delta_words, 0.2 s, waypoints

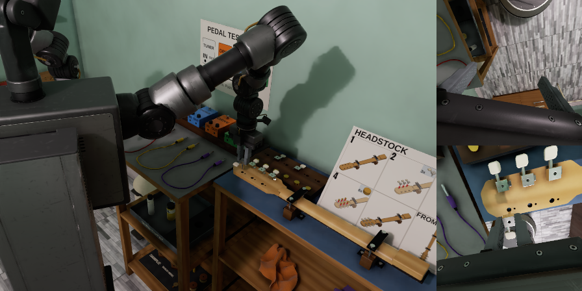R 112 707 1045, 0 100 0, 71 0 -70, 20. L -477 618 1103, 0 100 0, -94 0 -33, 110. Base. Camera 829, 2 53 85, 100 -3 0

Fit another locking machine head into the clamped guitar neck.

R down 3 tipaway 0 close 20 L left 1 up 1 B500500500
